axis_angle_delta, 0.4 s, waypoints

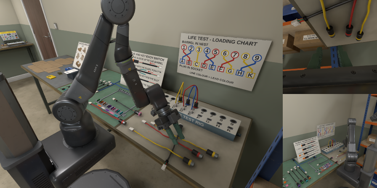R 301 -395 106, -11 -67 -74, 99 -16 0, 35. Base. Camera -145 -575 605, 65 56 -51, 64 -76 -2

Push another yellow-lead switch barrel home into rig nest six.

position: -0.5 -3.4 -6.0; rotation: -0.22 0.00 0.97 10.6
base: 0.0 0.0 0.0
